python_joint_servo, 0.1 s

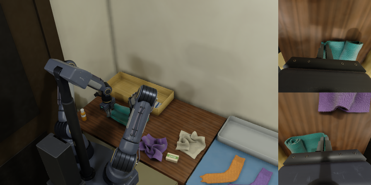R joints -22 48 8 101 -33 46 -37, 426 -9 28, -1 0 -100, -100 0 1, 4. L joints 7 33 6 110 -35 43 -65, 431 228 28, -2 0 -100, 100 0 -2, 6. Torso joints 493. Base. Camera -607 -828 1376, 62 47 -63, 57 -82 -5
right.servo_j([-0.379, 0.838, 0.131, 1.763, -0.568, 0.805, -0.645])
right.gripper.move(0.004)
left.servo_j([0.116, 0.578, 0.099, 1.917, -0.615, 0.753, -1.129])
left.gripper.move(0.006)
torso.move(0.493)
base.move(0.000, 0.000, 0.000)

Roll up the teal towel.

right.servo_j([-0.361, 0.822, 0.168, 1.672, -0.516, 0.941, -0.706])
right.gripper.move(0.000)
left.servo_j([0.120, 0.558, 0.133, 1.837, -0.558, 0.881, -1.185])
left.gripper.move(0.008)
